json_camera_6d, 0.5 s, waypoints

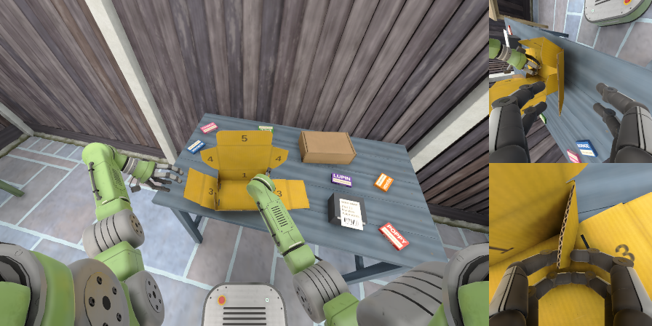R 80 119 869, 10 14 98, 92 36 -15, 0, tips 18 -8 130, 18 7 128, -18 6 128, -18 -5 128. L -288 75 756, 71 39 58, -70 44 56, 78, tips 18 47 147, 18 -47 147, -18 -47 147, -18 47 147. Base. Head 0 52. Camera 1549, 0 -62 -79
{"right": {"position": [0.080, 0.119, 0.869], "rotation": [0.379, -0.921, 0.094, 0.920, 0.363, -0.149], "gripper": 0.000, "thumb": [0.018, -0.008, 0.130], "index": [0.018, 0.007, 0.128], "middle": [-0.018, 0.006, 0.128], "ring": [-0.018, -0.005, 0.128]}, "left": {"position": [-0.288, 0.075, 0.756], "rotation": [0.040, 0.805, -0.591, -0.701, 0.444, 0.557], "gripper": 0.078, "thumb": [0.018, 0.047, 0.147], "index": [0.018, -0.047, 0.147], "middle": [-0.018, -0.047, 0.147], "ring": [-0.018, 0.047, 0.147]}, "base": [0.000, 0.000, 0.000], "head": [-0.001, 0.908]}

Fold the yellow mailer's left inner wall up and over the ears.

{"right": {"position": [0.079, 0.134, 0.877], "rotation": [0.380, -0.908, 0.179, 0.921, 0.354, -0.161], "gripper": 0.000, "thumb": [0.018, 0.006, 0.120], "index": [0.018, -0.013, 0.115], "middle": [-0.018, -0.012, 0.115], "ring": [-0.018, 0.013, 0.115]}, "left": {"position": [-0.294, 0.109, 0.801], "rotation": [0.009, 0.788, -0.616, -0.709, 0.440, 0.552], "gripper": 0.077, "thumb": [0.018, 0.047, 0.148], "index": [0.018, -0.046, 0.147], "middle": [-0.018, -0.046, 0.147], "ring": [-0.018, 0.046, 0.147]}, "base": [0.000, 0.000, 0.000], "head": [0.000, 0.908]}
